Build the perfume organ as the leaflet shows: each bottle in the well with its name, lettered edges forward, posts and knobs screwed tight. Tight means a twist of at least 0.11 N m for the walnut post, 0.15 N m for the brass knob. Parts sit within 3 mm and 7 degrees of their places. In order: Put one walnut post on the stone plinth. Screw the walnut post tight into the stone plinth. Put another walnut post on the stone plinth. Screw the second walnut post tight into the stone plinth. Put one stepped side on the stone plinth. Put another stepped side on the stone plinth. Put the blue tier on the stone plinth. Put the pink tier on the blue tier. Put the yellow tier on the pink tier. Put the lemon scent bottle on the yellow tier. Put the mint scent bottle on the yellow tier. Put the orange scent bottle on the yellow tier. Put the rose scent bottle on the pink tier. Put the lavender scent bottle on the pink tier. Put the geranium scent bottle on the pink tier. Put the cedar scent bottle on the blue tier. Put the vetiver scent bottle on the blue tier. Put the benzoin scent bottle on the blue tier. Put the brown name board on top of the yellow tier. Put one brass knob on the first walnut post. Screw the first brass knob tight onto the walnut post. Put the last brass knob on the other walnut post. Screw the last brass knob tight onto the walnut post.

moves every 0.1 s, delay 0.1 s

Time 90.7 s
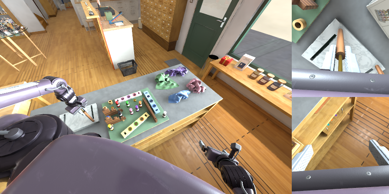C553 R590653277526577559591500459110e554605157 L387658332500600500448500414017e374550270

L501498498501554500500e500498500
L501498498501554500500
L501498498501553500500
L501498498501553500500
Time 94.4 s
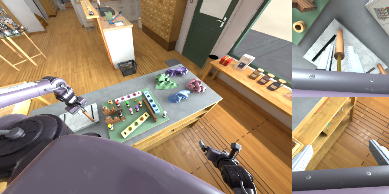C553 R590653277526577559591500459110e554605158 L387658332500600500462500407027e374550270

L501499499500446500500
L501499499500446500500e500505499
L500499499500447500500
L500499498500447500500
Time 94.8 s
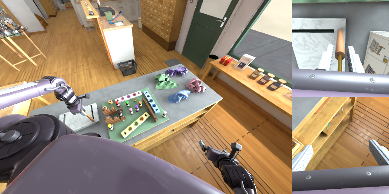C553 R590652277526577559591500459110e554605158 L388657332500600500543500410027e374552269

L500499498500446500500e500506497
L501499499500446499500
L501499499500446499500
L500499498499447500500e500506497
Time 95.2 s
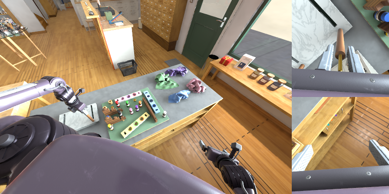C553 R590652277526577559591500459110e554605158 L387657332500600501596500471027e374554267

L500499499499447500500
L501499499500446500500
L501499499500446500500e500506495
L501499499500450500473
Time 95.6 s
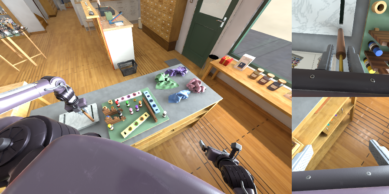C553 R590652277526577559591500459110e554605158 L387657332500600500586500550027e374556267

L500499499500469500500
L500499498500493500500
L501499499500521500500e500500500
L501499498500543500500
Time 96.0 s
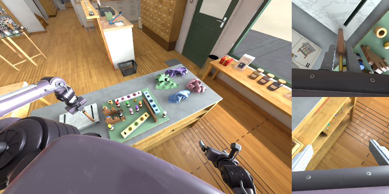C553 R590653277526577559591500459110e554605158 L387658332500600500554500584017e374559266

L500499498500552500500
L500499498500554500500e500495503
L501499498501554500500
L501499498501554500500
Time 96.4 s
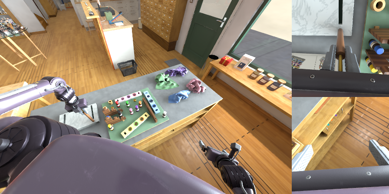C553 R590653277526577559591500459110e554605158 L387658332500600500597500526016e374557267

L501499498500554500500e500494501
L501499498500554500500
L501499498501554500500
L501499498501554500500e500495502
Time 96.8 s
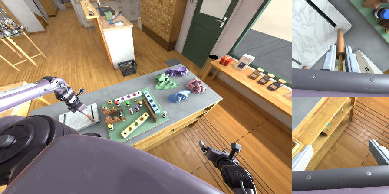C553 R590653277526577559591500459110e554605158 L387658332500600500584500446016e374554268

L501499498500554500500
L501499498500554500500e499497502
L501499498501554500500
L501499498501554500500
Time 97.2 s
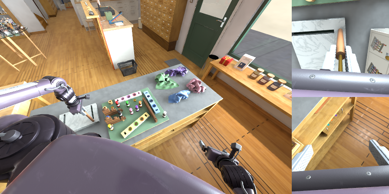C553 R590652277526577559591500459110e554605158 L388657332500600500518500402016e374551269

Re500499500 L501499498500554500500e500496502
L501499498501554500500
L500499498501553500500
L501499498501553500500
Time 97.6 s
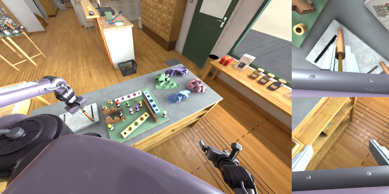C553 R590652277526577559591500459110e554605157 L388657332500600500439500421016e374549270

L501499498501554500500e500498501
L501499498501554500500
L501499498501554500500
L501499498501554500500e500498500
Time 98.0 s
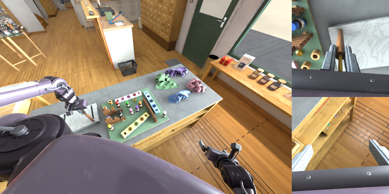C553 R590653277526577559591500459110e554605157 L388658332500600500400500491016e374548271

L501499498501554500500
L501499498501553500500
L501499498501553500500
L501499498500554500500e500498501
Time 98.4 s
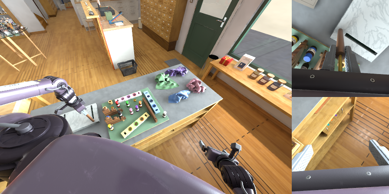C553 R590653277526577559591500459110e554605157 L387658332500600500426500567016e375546272

L501499498500554500500
L501498498500550499510
L501498498500532499500
hold
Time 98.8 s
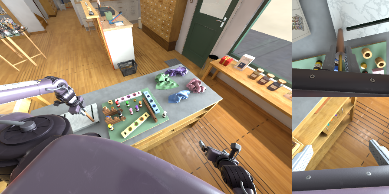C553 R590653277526577559591500459110e554605157 L387658332500600500497500600016e375545273

L501498498500502500500
hold
hold
hold
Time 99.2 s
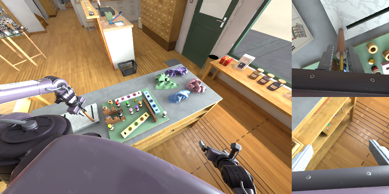C553 R590653277526577559591500459110e554605158 L387658332500600500508500600026e375545273

hold
hold
hold
L500499498500477500500
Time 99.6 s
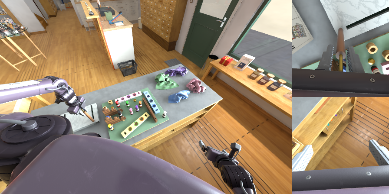C553 R590653277526577559591500459110e554605158 L388658332500600500507500600026e375545273

L500499498500454500500e499505497
L500499499500446500500
L501499499500446500500
L500499499500446500500
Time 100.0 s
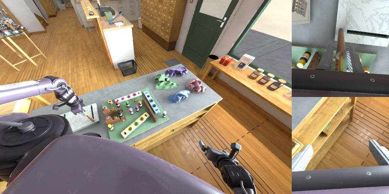C553 R590653277526577559591500459110e554605158 L387658332500600500445500583026e375546272

L500499499500446500500e499505497
L500499498500446500500
L501499499500447500500
L501499498500447500500
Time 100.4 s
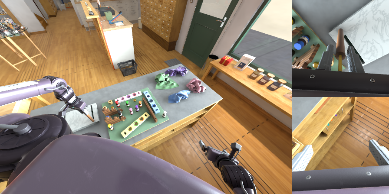C553 R590652277526577559591500459110e554605158 L387657332500600500401500516026e374547271

L501499499500446500500e499506498
L500499499500446500500
L500499499500446500500
L500499499500446500500e500505499
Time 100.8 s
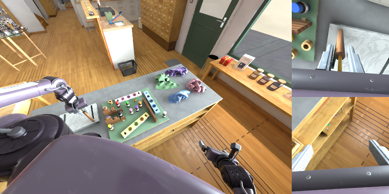C553 R590653277526577559591500459110e554605158 L387658332500600500416501446026e374549270

L501499499500446500500
L501499499500447500500
L501499498499447500500e499506499
L500499498499446499500
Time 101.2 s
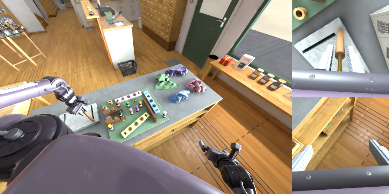C553 R590653277526577559591500459110e554605158 L388658332500600500492500400026e374550270

L500499499500446500500
L500499499500446500500e500505498
L501499499500446500500
L501499499500446500500
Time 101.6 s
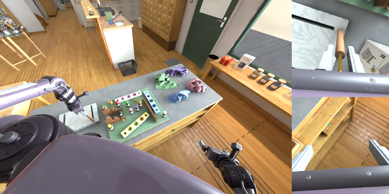C553 R590652277526577559591500459110e554605158 L387657332500600500569500427026e374552268

L501499498500447500500e500507497
L500499498500447500500
L500499499500446499500
L500499499500446499500e500505497
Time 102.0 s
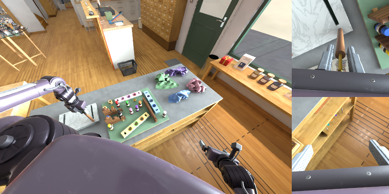C553 R590652277526577559591500459110e554605158 L387657332500600500600500501026e374555267

L501499499500446500500
L501499499499446500500e501509499
L501499499500450500474
L500499499500469500500
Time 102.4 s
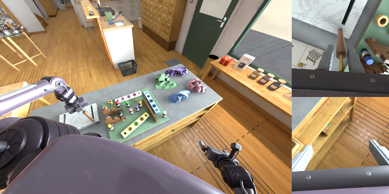C553 R590653277526577559591500459110e554605158 L388658332500600500567500574026e374559266

L500499498500493500500
L501499499500521500500
L501499498500543500500
L500499498500552500500e500496502
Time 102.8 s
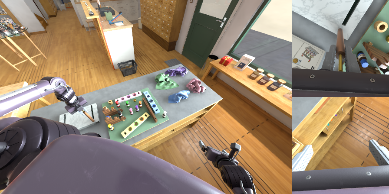C553 R590653277526577559591500459110e554605158 L387658332500600500571500570017e374559266

L500499498500554500500
L501499498501554500500
L501499498501554500500e500495503
L501499498500554500500
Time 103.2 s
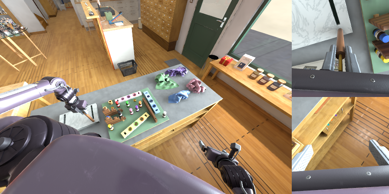C553 R590653277526577559591500459110e554605158 L387658332500600500600500495017e374556267

L501499498501554500500
L501499498501554500500e500495502
L501499498500554500500
L501499498500554500500e501497502
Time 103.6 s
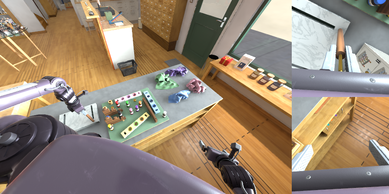C553 R590653277526577559591500459110e554604157 L387657332500600500564500423017e374553268

L501499498501554500500
L501499498501554500500
Re500499500 L501499498500554500500e500497502
L501499498500554500500
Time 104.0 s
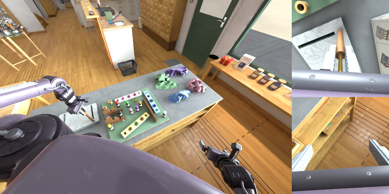C553 R590652277526577559591500459110e554605157 L388657332500600500486500401017e374550269

L500499498501554500500
L501499498501553500500
L501499498501554500500e500498501
L501499498501554500500
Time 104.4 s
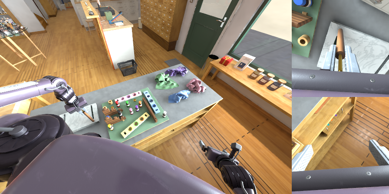C553 R590653277526577559591500459110e554605157 L387657332500600500418500442017e374549270

L500499498501554500500
L500499499500555500500
L500499500500555500500e500498502
L501499500501555500500
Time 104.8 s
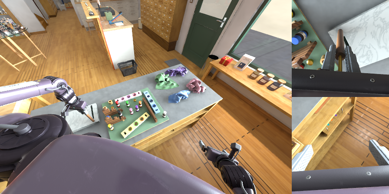C553 R590653277526577559591500459110e554605158 L387658332500600500402500521017e374547272

L501499499501555500500
L501499498500555500500
L501499498500554500500e501499503
L502499498500554500500
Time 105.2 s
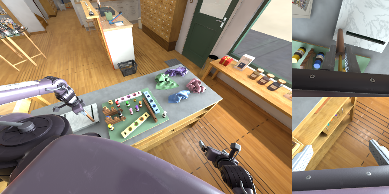C553 R590653277526577559591500459110e554605158 L387658332500600500449500586017e375546272

L502499498500551500500
L501499498500532500500
L501499498500512500500
hold
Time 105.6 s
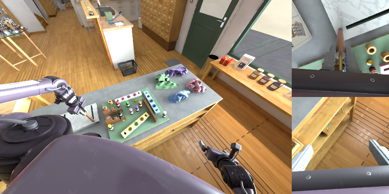C553 R590653277526577559591500459110e554605158 L387658332500600500505500600017e375545273

L500499498
L500499498500500500513
hold
hold
hold
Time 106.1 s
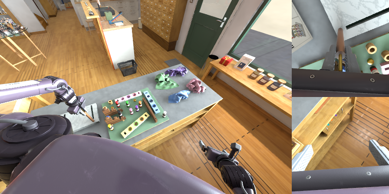C553 R590653277526577559591500459110e554605158 L387658332500600500506500600019e375545273

hold
hold
L501497499
L501487499
L501477499500500500496e498497489
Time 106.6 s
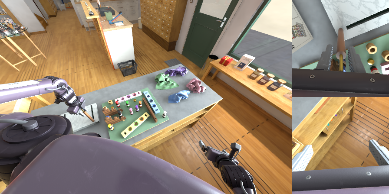C553 R590653277526577559591500459110e554605158 L387657332500600500506500600030e375544273

L502472499e498498488
L504474499500499500500e498498489
L510484500500496500500
L517496503500493500504
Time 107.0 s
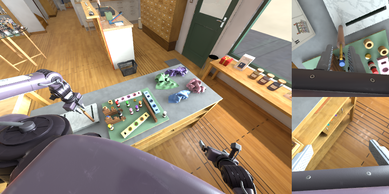C553 R590653277526577559591500459110e554605158 L388647332500600500505500600025e374543268

L526505509500488500500
L534510515500484500500
L540511520500481501500
L543511521500480501497
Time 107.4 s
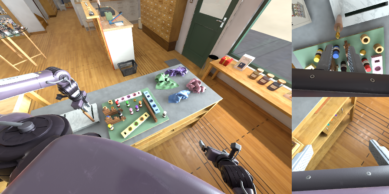C553 R590653277526577559591500459110e554605158 L399648336500600500488500599029e375546275

L538512518500482500500
L530513514500485500500
L521510509500489500500
L513507505501493500500
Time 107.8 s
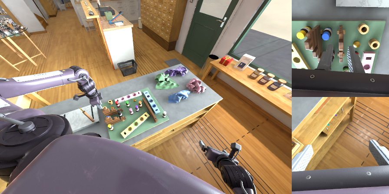C553 R590653277526577559591500459110e554605157 L415654344500600499461500592026e380552289

L506504501501496500500
L502501499
hold
hold
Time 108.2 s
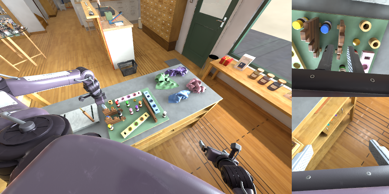C553 R590653277526577559591500459110e554604157 L419656346500600500455500589026e382554292

L502510500
L502522502500501499500
L501529501
L501530499
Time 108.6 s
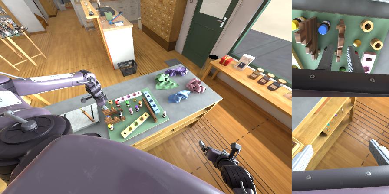C553 R590653277526577559591500459110e554605158 L419663347501600500456501590026e383555294

L501525499
L500517498
L500508498
hold
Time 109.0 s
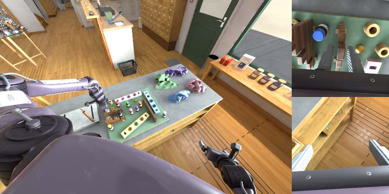C553 R590653277526577559591500459110e554604157 L419673347500600499456501590026e385559298

L501499499
L501499499500500500474
hold
hold
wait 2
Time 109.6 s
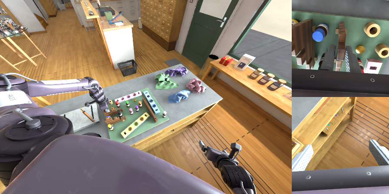C553 R590653277526577559591500459110e554604157 L419674347501600500456501590012e386559298

hold
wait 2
L500489499
L499478499
L494471498501498500500
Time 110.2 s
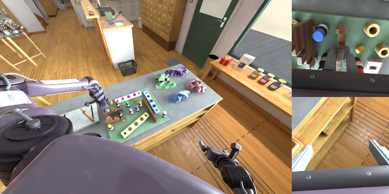C553 R590653277526577559591500459110e554604157 L419672347500600500456501590012e385558298

L486469497501495501500
L473471498500490501500
L461475498500486501500
L453481499501482501500
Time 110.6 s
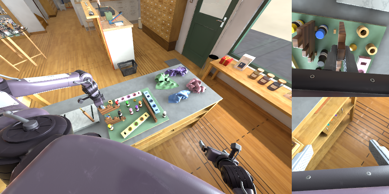C553 R590653277526577559591500459110e554604157 L412659347500600500448499586012e381553291

L450487500501478502500
L450493499500476502500e495498488
L450498496500475502500
L450502491500473503500
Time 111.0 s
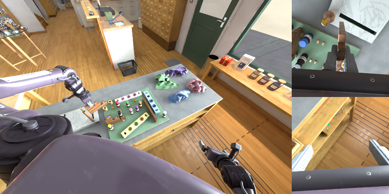C553 R590652277526577559591500459110e554605158 L391653347497600500424498565012e378549283

L451504485500473503500
L452506481501474503500
L453507479500474502500
L454508478500474502500
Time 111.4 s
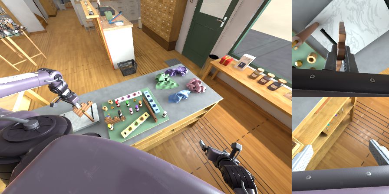C553 R590652277526577559591500459110e554605157 L368655341494600498404494529012e376547279

L455508477499474503500e498503498
L456509476499474502500
L459510478499475502500
L463509479499478502500
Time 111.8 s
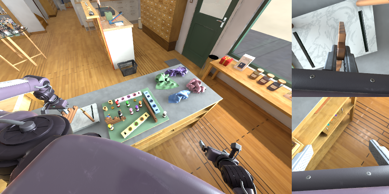C553 R590653277526577559591500459110e554605158 L348661332493600494401492489012e376549279

L470506484500482501500
L478504487499487501500
L487503491499492501500
L494501495500496501500
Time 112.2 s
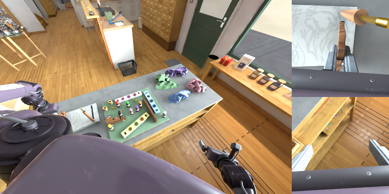C553 R590653277526577559591500459110e554605158 L335664325493599491408490463012e378551283

hold
hold
hold
L500499499
L501501499
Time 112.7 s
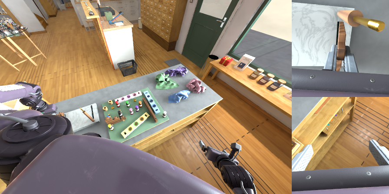C553 R590653277526577559591500459110e554605158 L333665323493599490410489458012e378551283

L502503499
L502504499
L501504499
L502503500
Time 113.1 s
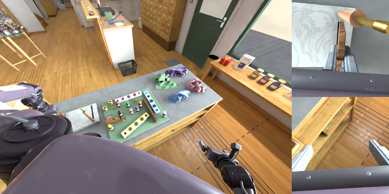C553 R590653277526577559591500459110e554605158 L333667324493599490410489458012e378552284

L503502500501500500500
L501501499501500499500
L499500498501500498500
L499500498501500497500
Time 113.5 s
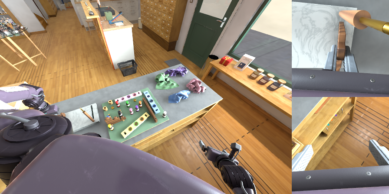C553 R590653277526577559591500459110e554605158 L333668324493599491410490458012e379552285

L498500499502500497500
L498500500502500498500
L498499500501500498500
L498499499501500498500
